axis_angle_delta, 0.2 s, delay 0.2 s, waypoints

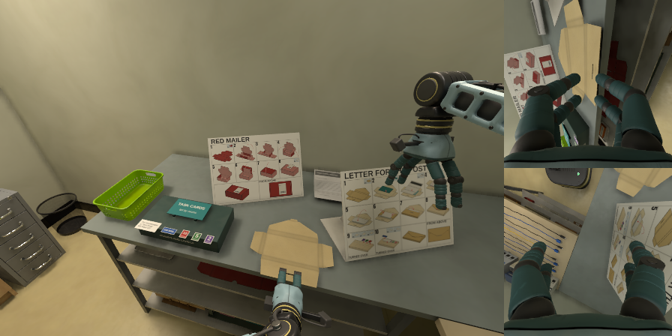R 512 -398 1129, -26 -4 -97, 95 15 -26, 112, tips 19 -66 131, 19 66 131, -19 66 131, -19 -66 131. L 434 -102 869, 79 -21 -58, -56 15 -82, 20, tips 19 18 131, 19 -18 131, -19 -18 131, -19 18 131. Base. Head -1 32. Camera 143 -3 1426, 84 -1 -54, -1 -100 0

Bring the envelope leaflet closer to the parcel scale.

right position: -0.2 0.2 0.2; thumb: 0.0 0.0 0.0; index: 0.0 0.0 0.0; middle: 0.0 0.0 0.0; ring: 0.0 0.0 0.0
left position: -0.2 0.1 0.1; rotation: -0.01 0.07 -1.00 0.4; gripper: 2.0; thumb: 0.0 0.0 0.0; index: 0.0 -0.1 0.0; middle: 0.0 0.0 0.0; ring: 0.0 0.0 0.0
base: 1.8 -1.0 0.0
